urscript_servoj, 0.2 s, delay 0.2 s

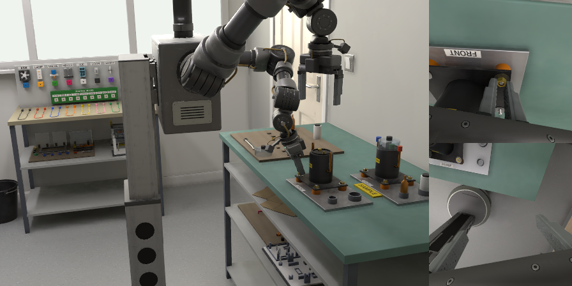R joints -28 139 49 131 -65 36 141, 390 -303 392, 0 0 -100, 50 -87 0, 110. L joints 87 2 -118 107 -67 -31 10, 466 44 52, 34 -3 -94, 9 100 0, 13. Torso joints 832. Base. Camera -137 -1605 666, 16 95 -28, 98 -18 -3
servoj([-0.4892, 2.4307, 0.8518, 2.2811, -1.1349, 0.6267, 2.4678]) # right
rq_move(0) # right
servoj([1.5116, 0.0372, -2.0627, 1.8735, -1.1732, -0.5422, 0.1678]) # left
rq_move(225) # left
set_torso([0.832])
set_base([0.000, 0.000, 0.0000])

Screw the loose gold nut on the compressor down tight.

servoj([-0.4893, 2.4273, 0.8504, 2.2840, -1.1348, 0.6238, 2.4674]) # right
servoj([1.5366, 0.2249, -2.1103, 1.9101, -0.7850, -0.4297, -0.9161]) # left
rq_move(233) # left
set_torso([0.833])
set_base([0.000, 0.000, -0.0001])
